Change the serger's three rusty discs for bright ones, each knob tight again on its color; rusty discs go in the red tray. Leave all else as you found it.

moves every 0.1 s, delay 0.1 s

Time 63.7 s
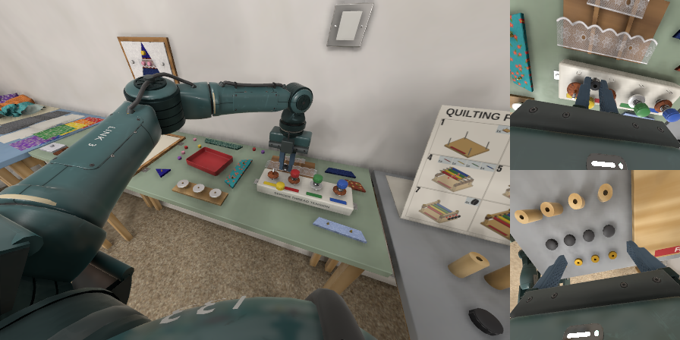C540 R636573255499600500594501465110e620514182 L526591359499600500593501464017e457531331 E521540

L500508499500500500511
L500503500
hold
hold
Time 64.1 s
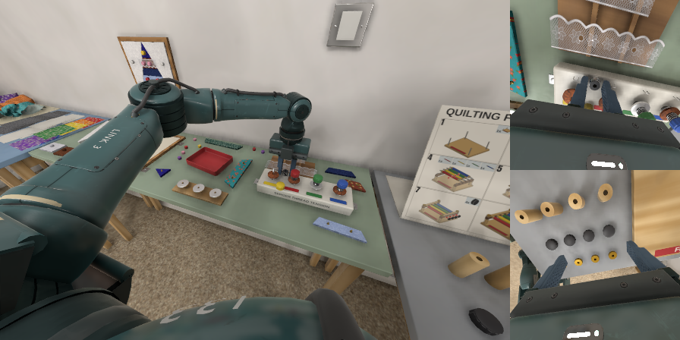C540 R636573255499600500594501465110e620514182 L526595359499600500593501464028e457532332 E521540

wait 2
L500497500
L500494500
L500490500
L500486500500500500519
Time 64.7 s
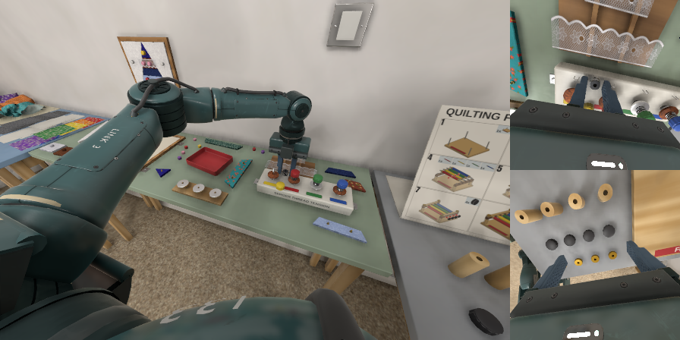C540 R636573255499600500594501465110e620514182 L526594359499600500593501464028e457532332 E521540

L499478500
L497473499
L488476495
L479483491
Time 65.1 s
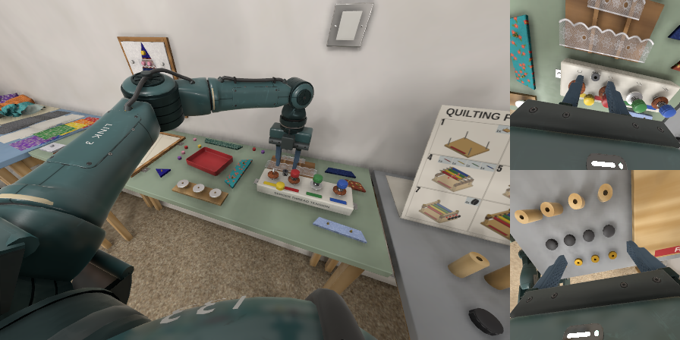C540 R636573255499600500594501465110e620514182 L526585359499600500593501464046e456528331 E521540

L476502490e473495499
L479519492
L488526495
L496524498500500500500
